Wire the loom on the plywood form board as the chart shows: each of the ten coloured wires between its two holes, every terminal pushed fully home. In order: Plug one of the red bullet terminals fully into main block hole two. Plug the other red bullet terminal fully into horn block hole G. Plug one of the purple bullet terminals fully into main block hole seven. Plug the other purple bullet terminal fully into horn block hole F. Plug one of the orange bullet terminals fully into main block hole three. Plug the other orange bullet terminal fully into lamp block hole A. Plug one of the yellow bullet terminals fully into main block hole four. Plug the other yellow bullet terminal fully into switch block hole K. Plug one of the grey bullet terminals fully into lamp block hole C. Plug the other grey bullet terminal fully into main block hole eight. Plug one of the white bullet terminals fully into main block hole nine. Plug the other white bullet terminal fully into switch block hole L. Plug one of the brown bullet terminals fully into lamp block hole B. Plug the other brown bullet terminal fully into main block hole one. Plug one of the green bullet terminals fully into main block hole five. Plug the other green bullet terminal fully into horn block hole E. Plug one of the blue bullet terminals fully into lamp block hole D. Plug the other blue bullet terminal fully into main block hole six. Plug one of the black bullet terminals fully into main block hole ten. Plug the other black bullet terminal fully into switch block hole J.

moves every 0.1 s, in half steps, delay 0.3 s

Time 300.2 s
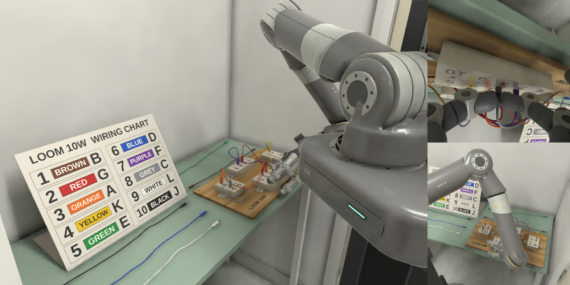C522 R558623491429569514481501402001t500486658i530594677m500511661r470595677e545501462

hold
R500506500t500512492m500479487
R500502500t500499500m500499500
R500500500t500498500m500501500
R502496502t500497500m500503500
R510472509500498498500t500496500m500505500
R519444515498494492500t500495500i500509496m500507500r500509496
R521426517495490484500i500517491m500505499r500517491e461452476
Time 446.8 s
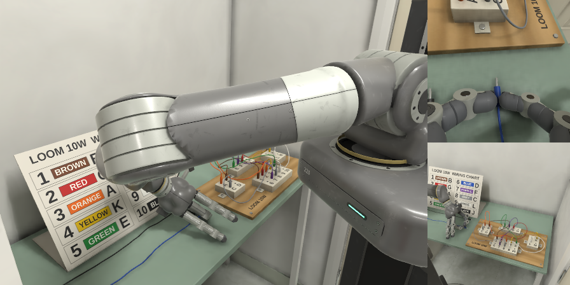C522 R492634444558573536563488423002t500485657i530622659m500510660r470623658e478532339

R500492500502500500500i500492505
R500484500t500509495i500492505r500492506
R500474500i500492505r500492506
R500466500t500508496i500492505m500488493r500492505
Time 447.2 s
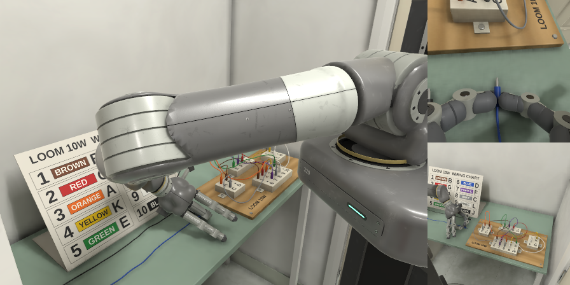C522 R492634444559573536563487423002t500485657i530613666m500510660r470618662e478531339

R500468500t500505497i500492505m500493496r500492505
R500476500t500504498i500491504m500494497r500492505
R500486500i500493503r500492505
R500494500i500495502r500492505
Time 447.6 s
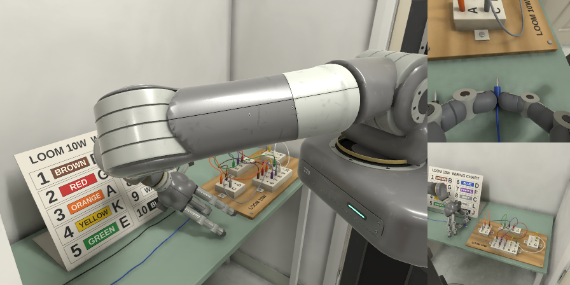C522 R492628444558573536563488423001t500485658i530603672m500510660r470609669e478527337

Rr500494503
hold
hold
R523498483493508510500t500505497m500493496r500499500
